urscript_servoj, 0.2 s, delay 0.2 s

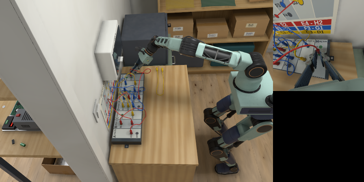R joints 0 68 -51 79 -75 -63 74, 724 -223 852, 63 23 -74, 34 -94 0, 12. Torso joints 328. Base. Camera 506 942 2005, 12 -65 -75, -99 -7 -10
servoj([-0.0015, 1.1899, -0.8919, 1.3724, -1.3102, -1.1002, 1.2941])
rq_move(232)
set_torso([0.328])
set_base([0.000, 0.000, 0.0000])

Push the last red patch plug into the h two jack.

servoj([0.0083, 1.2132, -0.8740, 1.3670, -1.2912, -1.0889, 1.2721])
rq_move(255)
set_base([0.000, 0.000, 0.0001])
